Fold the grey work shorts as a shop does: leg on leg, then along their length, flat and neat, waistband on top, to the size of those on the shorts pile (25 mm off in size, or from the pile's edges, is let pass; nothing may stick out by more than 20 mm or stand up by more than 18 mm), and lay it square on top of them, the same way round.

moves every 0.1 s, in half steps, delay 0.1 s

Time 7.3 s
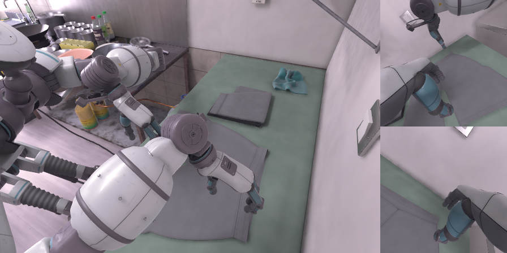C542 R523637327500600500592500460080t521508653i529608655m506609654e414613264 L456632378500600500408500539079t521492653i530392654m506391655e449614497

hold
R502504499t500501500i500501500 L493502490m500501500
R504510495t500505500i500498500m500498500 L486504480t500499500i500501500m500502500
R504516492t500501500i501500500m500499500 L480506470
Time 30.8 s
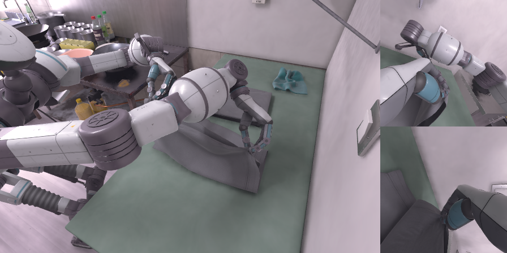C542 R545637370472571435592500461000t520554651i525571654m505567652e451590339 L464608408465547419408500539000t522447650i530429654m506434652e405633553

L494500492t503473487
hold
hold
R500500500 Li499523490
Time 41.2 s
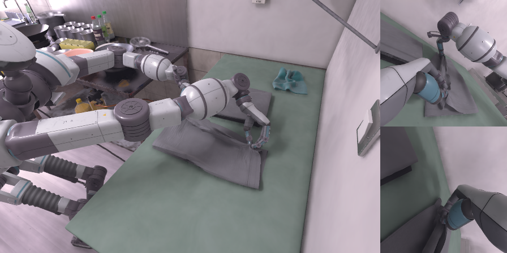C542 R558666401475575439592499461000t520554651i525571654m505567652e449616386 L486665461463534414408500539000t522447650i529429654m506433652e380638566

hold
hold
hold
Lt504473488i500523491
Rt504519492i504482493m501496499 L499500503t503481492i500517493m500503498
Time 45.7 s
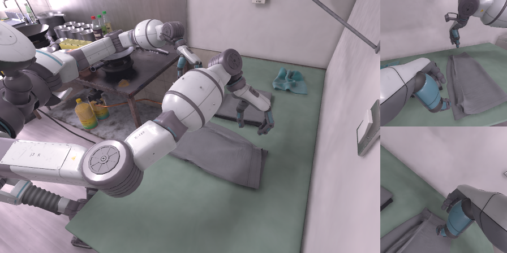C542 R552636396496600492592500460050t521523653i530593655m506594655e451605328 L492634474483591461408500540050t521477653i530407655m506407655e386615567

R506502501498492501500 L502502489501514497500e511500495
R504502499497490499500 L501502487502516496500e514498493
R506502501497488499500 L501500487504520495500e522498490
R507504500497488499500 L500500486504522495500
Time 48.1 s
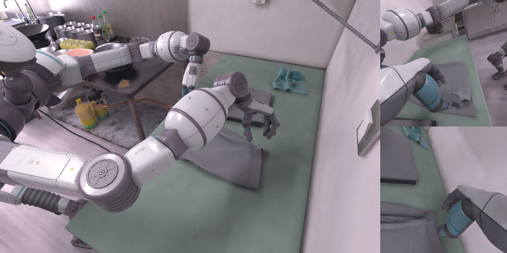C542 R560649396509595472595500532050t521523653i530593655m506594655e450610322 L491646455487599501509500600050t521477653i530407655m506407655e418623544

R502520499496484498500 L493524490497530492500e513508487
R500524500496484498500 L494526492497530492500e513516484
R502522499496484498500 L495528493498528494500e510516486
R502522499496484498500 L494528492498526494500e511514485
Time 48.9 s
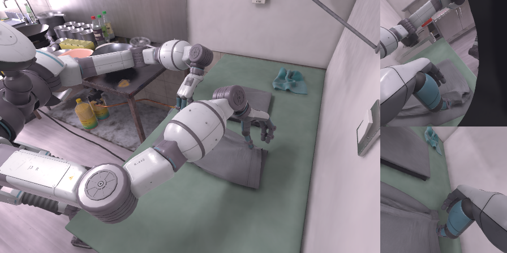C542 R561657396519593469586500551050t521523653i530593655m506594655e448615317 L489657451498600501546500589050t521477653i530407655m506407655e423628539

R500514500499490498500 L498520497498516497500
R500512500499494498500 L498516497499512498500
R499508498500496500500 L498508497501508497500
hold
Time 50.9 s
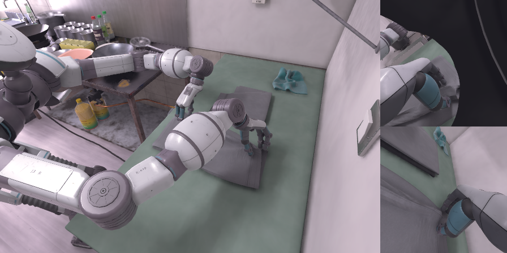C542 R561668396521593470582500557042t521527653i530589655m506590655e448620316 L489668451500600500555500584041t522472653i530411654m506410654e422634538

Rt500502500i500498500m500498500 Lm500501500
Rt500503500m500499500 Li500499500m500499500
Rt501511498i500493499m500497499 Lt500492499i500504500m500502500
Rt500502500i500498500m500498500 Lt500500501i500500501m500501500
Rt500506498i500495499m500497499 Lt500501500m500500501
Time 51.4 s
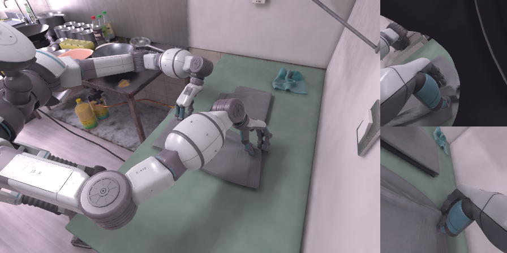C542 R561668396521593470582500557032t522534653i530584654m506587654e448620316 L489668451500600500555500584036t522469652i530413654m506411654e422634538

Rt499496501i500502501m500499501 Lt501490498i500507498m500504499
Rt499499500i500499500 Lt500499500i500503499m500501500
Rt500497501i500501501 Lt500497501i500504500m500504500
Rt501508499i500493499m500497499 Lt500499500i500501500m500501500
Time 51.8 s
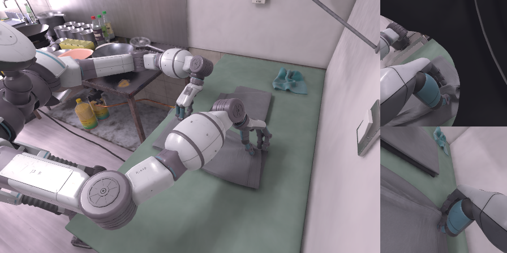C542 R561668396521593470582500557033t521532653i530585655m506586655e448620316 L489668451500600500555500584030t522466652i530416654m506413654e422634538

Rt501517496i500488497m500494498 Lt501484496i500511498m500506499
Rt500501500i500498500m500496500 Lt503471490i500519494m500510497
Rt500499500i500499500m500499500 Lt503470489i499520494m500511497
Rt500507498i500495499m500497499 Lt502480492i499514495m500509497
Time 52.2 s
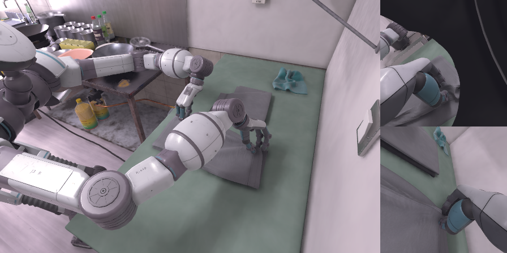C542 R561668396521593470582500557022t522538652i530579654m506582654e448620316 L489668451500600500555500584001t523447647i530429651m506423652e422634538

Rt502521493i500485495m500493497 Lt501489497i500509498m500505499
Rt502524492i500484495m500492497 Li500510497m500503500
Rt503521492i500486495m500492498 Li500511497
Rt502518493i499487496m500494499 Lt501487495i499513496m500504500
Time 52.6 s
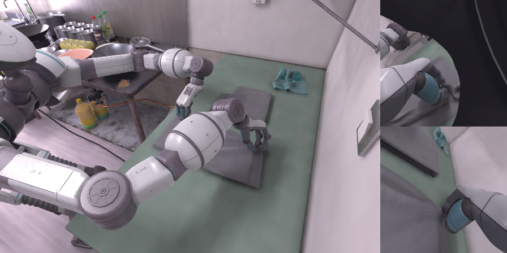C542 R561668396521593470582500557001t523551649i530570652m506575651e448620316 L489668451500600500555500584000t523446648i530428652m506427651e422634538

Rt503520492i499485494m500495499
Rt503521491i499483494m500495499 Lt502483493i500516494m500505499
Rt503522491i500481493m500495499 Lt503479491i500518493m500506498
Rt503522490 Li500519493
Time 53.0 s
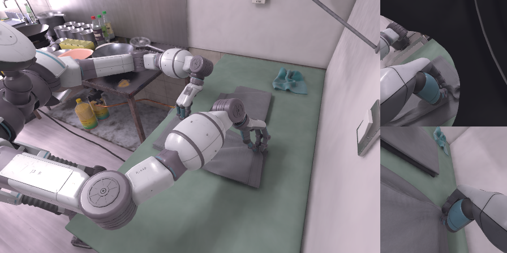C542 R561668396521593470582500557000t522552649i529571653m506569651e448620316 L489668451500600500555500584000t523446649i530429653m506431651e422634538

Rt503523490i500480492m500496499 Lt503478490m501505498
Rt503524490i499479492m501495499 Li499520492m501505498
Lt503477490i499521492m501506499
Rt504525489i499478491m501495498 Lm500506498
Rt504526488i500477490m500494497 Lt504476489
Lt504475488i501522490m500507497
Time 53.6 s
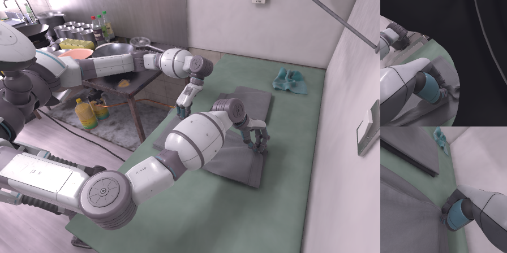C542 R561668396521593470582500557000t521553650i529571654m506568652e448620316 L489668451500600500555500584000t522447650i528429654m506432652e422634538

Rm500494498
hold
Lt503475488i497521491
hold
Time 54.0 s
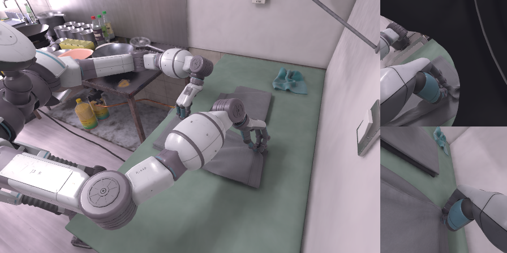C542 R561668396521593470582500557000t520553650i525571654m506567652e448620316 L489668451500600500555500584000t523446650i533431654m506433652e422634538

R500498500i503476490 L500498500
R501494497 L501490497
R501490494 L498482494498500501500t505474488i501522490
R500486493t506527488 L498474489e504484499
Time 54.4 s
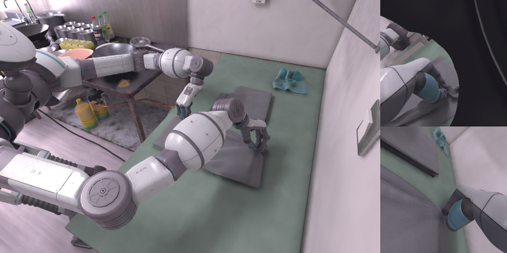C542 R561667396521593470582500557000t519552650i524570654m506567652e448620316 L489668451500600500555500584000t521446650i528430654m506433652e422633538

R502484492m501494497 L497470488497500502500
R500482490 L495466486497500502500
R501480487 L493466483497500502500
R501478487 L494462480497500502500m500508497
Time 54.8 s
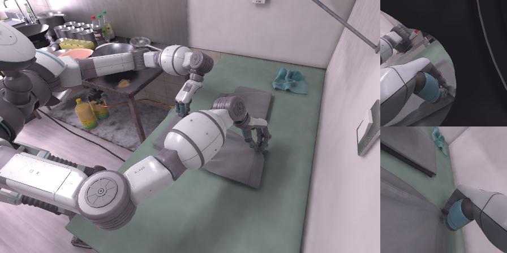C542 R561664394521593470582500557000t520553650i525570654m506567652e447618315 L488662449499600498555502584000t522446650i530430654m506433652e423631537

R500476486 L491458477
R499476484 L491458472497498502500
R499474481 L489456469497498502500i499523490
R498474479 L487454467497498502500
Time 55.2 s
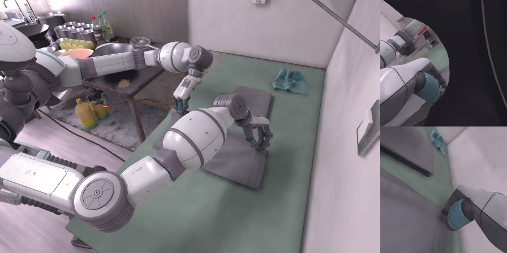C542 R561660391521593470582500557000t520553650i525570654m506567652e447616313 L486653444497600496554505584000t522446650i530430654m505433653e426629535

R497474478 L486452466497498502500m501507496e514480488
R496474476 L487452463497498502500t502473488i494521491e514480488
R496472476 L486452461497498502500m501506497e514482485
R495472475 L485452460497498502500m501507497e514484485
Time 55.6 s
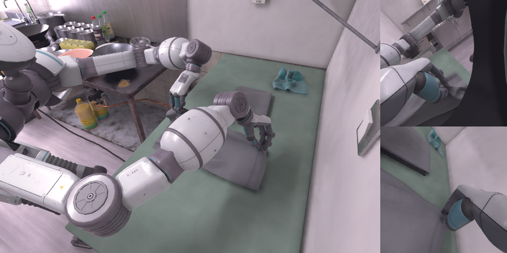C542 R560654387521593470582500557000t520553651i525570654m506567652e446614309 L484644437496600494553507584000t524446650i535432654m505434652e428626533

R495470472 L483450458497498502500t504473487i498524490
R494474473 L485450460495498503500i499524489m501509496
R495474475 L485448460
R495474475e491478480 L484452462495498503500t506472486i500524489m501510495
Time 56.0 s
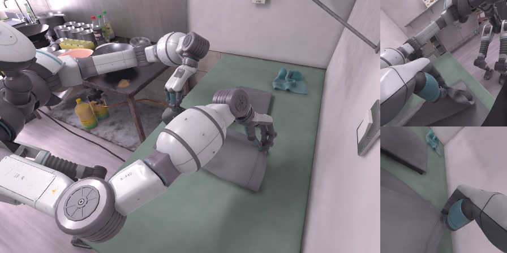C542 R559649382521593470582500557000t520553651i525570654m506567652e444611305 L480634428495600492552510585000t520446651i529431655m505432653e432622529

R492474474e490470478 L484452462494498502500
R492474474e490468478 L485452464494498502500i494522490
R493476476e488470479 L484452462495498503500i502524489
R493478476e489470481 L485456464
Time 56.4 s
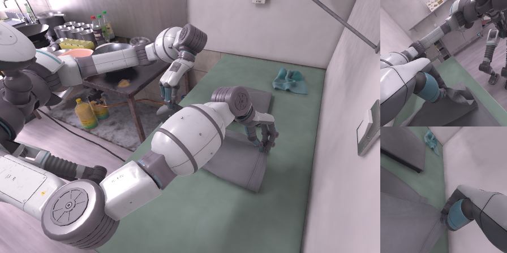C542 R558643376521593470582500557000t520553651i525570654m506567652e442606301 L477624420493599488551514585000t518446651i526431654m505432654e435619525

R494478477e490470482 L488456465497500502500t505471486
R491482477e490474482 L487462467494500502500
R493480478e488470482 L489464469495498503500
R494480480e491470487 L489464473497498502500
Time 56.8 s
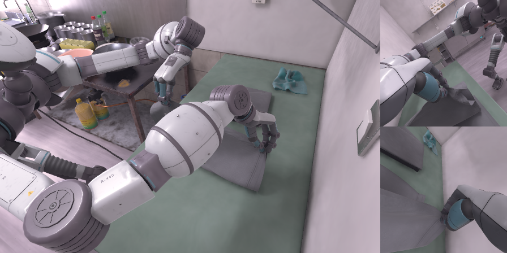C542 R556639371521593470582500557000t520553651i525570654m506567652e439599296 L474614412491598485549517585000t521446651i532432655m506433653e439615520

R493482483e492474488 L488466475497498502500
R493488483e492480488 L489472476
R495488486e489478488 L491476480496500501500
R497488488e492478491 L493476483
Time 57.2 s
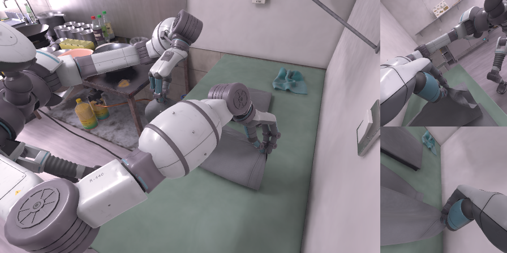C542 R555636367521593470582500557000t520553651i525570654m506567652e437594293 L472608407490598483548519585000t521446651i532432655m506433653e440612517

R496490491e493482493 L493482486498500501500
R498496494 L496488491
hold
hold
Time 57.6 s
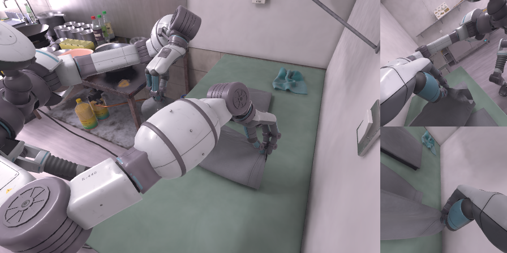C542 R554634366521593470582500557000t520553651i525570654m506567652e436592292 L471604404490598482548521585000t521446651i532432655m506433653e441611516

R500500500
hold
hold
hold
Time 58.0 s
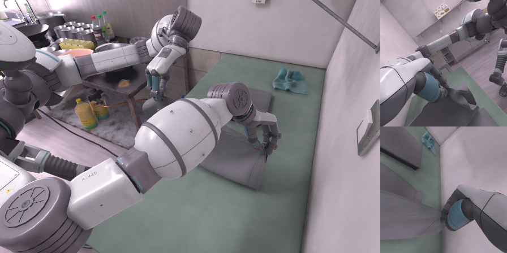C542 R554634366521593470582500557000t520553651i525570654m506567652e436592292 L471605404490598482548521585000t521446651i532432655m506433653e441611516

hold
hold
hold
hold
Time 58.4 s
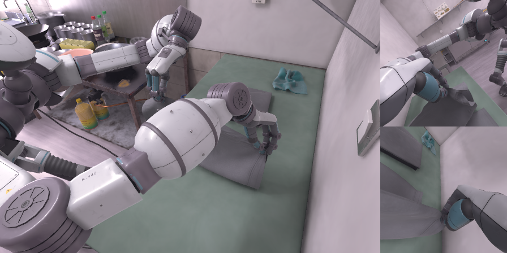C542 R554634366521593470582500557000t520553651i525570654m506567652e436592292 L471605404490598482548521585000t521446651i532432655m506433653e441611516

hold
hold
hold
hold
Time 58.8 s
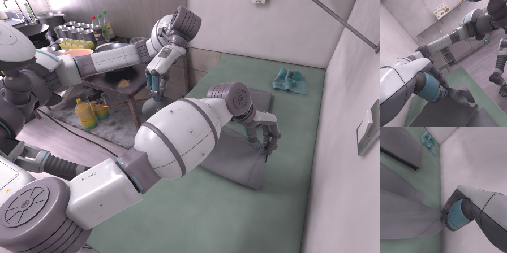C542 R554634366521593470582500557000t520553651i525570654m506567652e436592292 L471605404490598482548521585000t521446651i532432655m506433653e441611516

hold
hold
hold
hold
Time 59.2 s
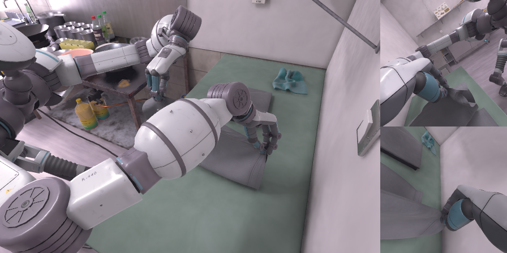C542 R554634366521593470582500557000t520553651i525570654m506567652e436592292 L471605404490598482548521585000t521446651i532432655m506433653e441611516

hold
hold
hold
hold
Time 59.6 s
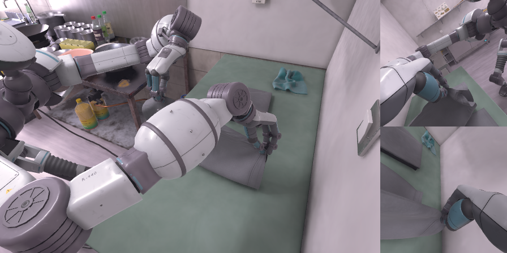C542 R554634366521593470582500557000t520553651i525570654m506567652e436592292 L471605404490598482548521585000t521446651i532432655m506433653e441611516

hold
hold
hold
hold
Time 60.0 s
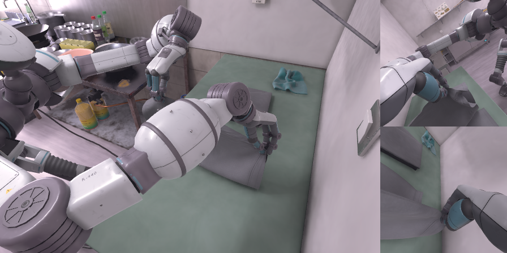C542 R554634366521593470582500557000t520553651i525570654m506567652e436592292 L471605404490598482548521585000t521446651i532432655m506433653e441611516

hold
hold
hold
hold
hold
